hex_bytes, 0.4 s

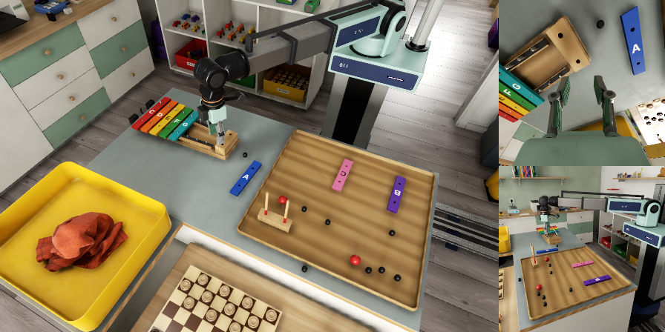R -108 700 727, -1 100 0, 53 0 -85, 42. Camera 812, 0 76 65, 100 0 0

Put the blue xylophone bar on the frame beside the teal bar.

8A9BE18CF7ED7FC490902
